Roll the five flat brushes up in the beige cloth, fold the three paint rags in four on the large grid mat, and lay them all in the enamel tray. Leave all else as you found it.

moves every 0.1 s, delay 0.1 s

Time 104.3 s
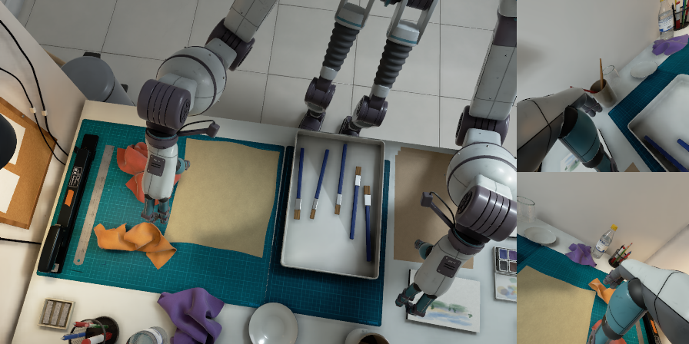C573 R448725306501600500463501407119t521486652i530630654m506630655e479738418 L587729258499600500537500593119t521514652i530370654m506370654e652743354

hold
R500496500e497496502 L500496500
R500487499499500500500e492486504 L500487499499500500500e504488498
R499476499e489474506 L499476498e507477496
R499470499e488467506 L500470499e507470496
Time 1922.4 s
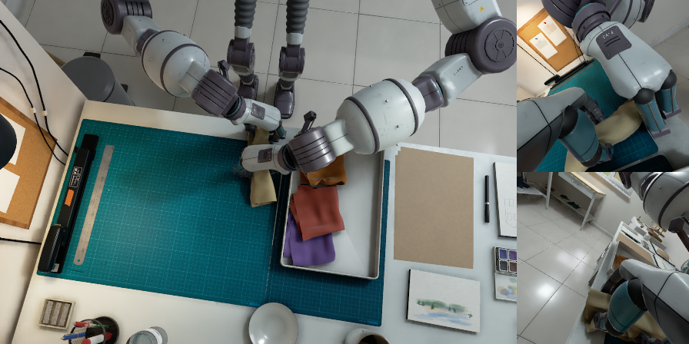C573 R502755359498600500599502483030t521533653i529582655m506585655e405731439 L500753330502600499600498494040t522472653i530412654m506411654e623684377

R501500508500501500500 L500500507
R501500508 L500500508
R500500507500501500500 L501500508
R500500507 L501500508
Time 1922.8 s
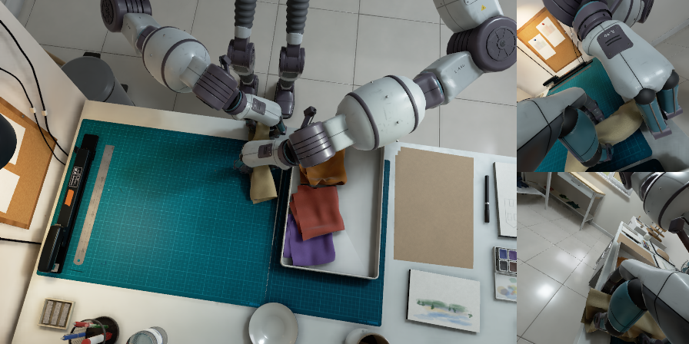C573 R502755362498600500598502482030t521533653i529582655m506585655e404732441 L500753333502600499600498494040t522472653i530412654m506411654e624685378

R500500508500501500500 L500500508
R501500508 L500500508
R500500508500501500500 L501500507
R500501508 L501500507e503497500
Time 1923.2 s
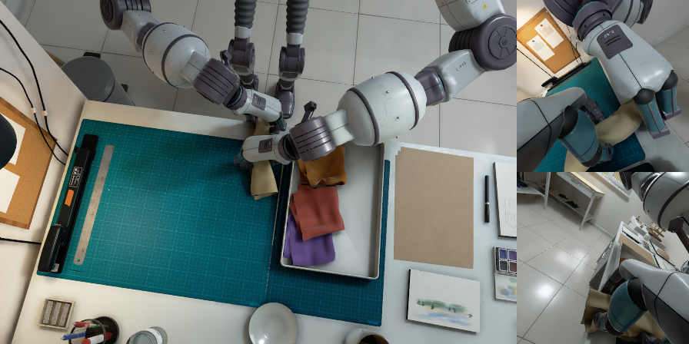C573 R503755365498600500598502481030t521533653i529582655m506585655e403732444 L500753336502600500600498494040t522472653i530412654m506411654e626685380

R500501508501501500500 L500500508
R501500507 L500500508
R501500507500501500500 L501501508
R501500508 L501500507
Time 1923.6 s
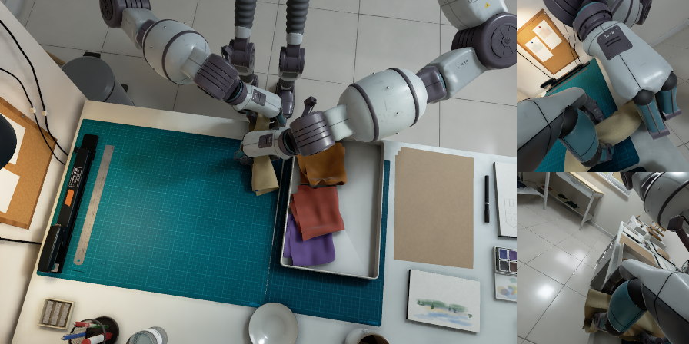C573 R503755368498600500598502480030t521533653i529582655m506585655e403733446 L500753339502600499600498494040t522472653i530412654m506411654e627684380

R501500508500501500500 L501500508
R501500507 L501500507
R500500505
R500500502
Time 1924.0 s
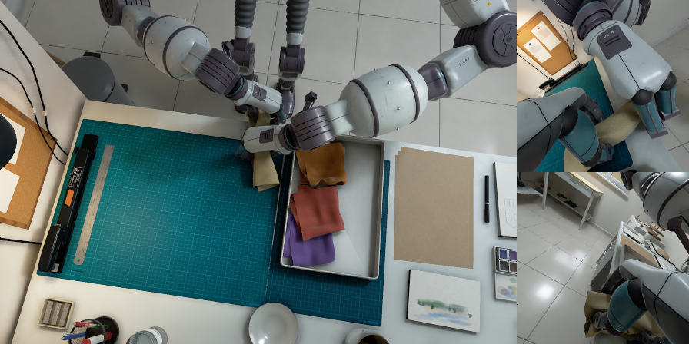C573 R503755371498600500598502479028t521534653i529582655m506584655e402733448 L501753342502600500600498494040t522472653i530412654m506411654e629684381

L499500500
hold
hold
hold
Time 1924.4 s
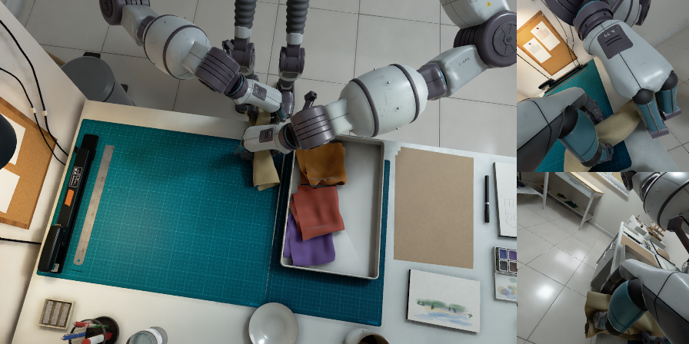C573 R503755372498600500598502479028t522534653i529582655m506583655e402733448 L501754342502600500600498494040t522472653i530412654m506411654e629684381

R499501500499501497500
R497501501499502495500
R496502502498502493500
R497502501498501493500
